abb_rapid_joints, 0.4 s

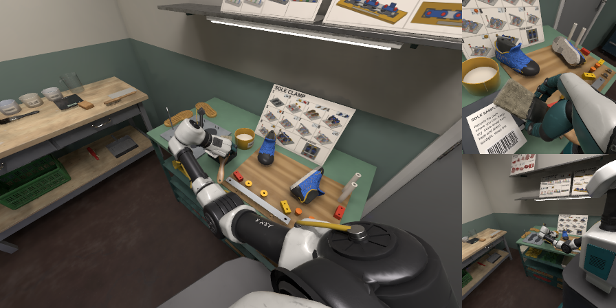R joints 41 -8 60 -51 -108 130, 558 -295 131, 33 -27 -91, -63 -78 0, 45, tips 16 15 125, 24 75 125, 6 76 125, -10 43 56, -22 42 51. Torso joints 415. Base. Head -30 45. Camera 67 -43 670, 61 -35 -71, -50 -87 0
MoveAbsJ [41.5,-8.4,60.0,-51.4,-107.5,129.8], vmax, fine, tool0;
g_MoveTo 45.0;
Set_thumb [16.0,15.5,124.5];
Set_index [24.2,75.2,125.0];
Set_middle [6.4,75.7,125.0];
Set_ring [-10.1,43.2,55.8];
Set_little [-21.8,41.5,50.6];
Set_torso [414.7];
Set_base [0.0,0.0,0.0];
Set_head [-30.0,44.9];

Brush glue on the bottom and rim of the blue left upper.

MoveAbsJ [41.4,-8.4,60.3,-51.4,-107.6,129.7], vmax, fine, tool0;
g_MoveTo 30.1;
Set_thumb [19.1,46.5,116.5];
Set_index [21.8,59.2,122.1];
Set_middle [5.9,61.9,120.9];
Set_ring [-10.2,43.5,55.6];
Set_little [-21.4,41.5,50.6];
Set_head [-29.9,44.9];
